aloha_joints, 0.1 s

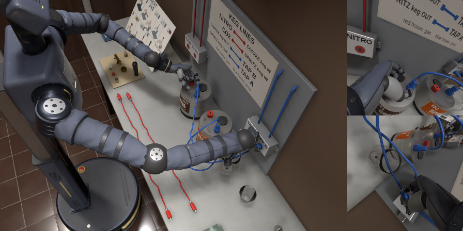R joints 73 37 -76 43 100 -51 -123, 759 -359 1101, 70 -24 -67, -10 90 -43, 0, tips 18 42 121, 14 69 126, 7 45 63, -10 43 56, -22 42 51. L joints 47 38 -74 95 -1 -28 134, 620 44 1080, 29 -81 -51, -94 -33 -1, 21, tips 15 -22 124, 15 -72 125, 7 -43 74, -10 -41 65, -21 -39 60. Torso joints 909. Base. Camera 276 -844 2180, 15 55 -82, 96 -27 0
[0.815, 0.668, -1.294, 1.653, -0.018, -0.486, 2.346, 0.22, 0.015, -0.022, 0.124, 0.015, -0.072, 0.125, 0.007, -0.043, 0.074, -0.010, -0.041, 0.065, -0.021, -0.039, 0.060, 1.270, 0.645, -1.325, 0.757, 1.752, -0.887, -2.138, 0.00, 0.018, 0.042, 0.121, 0.014, 0.069, 0.126, 0.007, 0.045, 0.063, -0.010, 0.043, 0.056, -0.022, 0.042, 0.051, 0.909, 0.000, 0.000, 0.000]

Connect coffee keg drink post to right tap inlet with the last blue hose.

[0.815, 0.670, -1.294, 1.654, -0.017, -0.483, 2.347, 0.21, 0.016, -0.022, 0.124, 0.015, -0.072, 0.125, 0.007, -0.043, 0.074, -0.010, -0.040, 0.065, -0.021, -0.039, 0.059, 1.265, 0.651, -1.331, 0.787, 1.746, -0.884, -2.113, 0.00, 0.018, 0.047, 0.119, 0.015, 0.075, 0.126, 0.007, 0.045, 0.063, -0.011, 0.043, 0.056, -0.022, 0.042, 0.050, 0.909, 0.000, 0.000, 0.000]
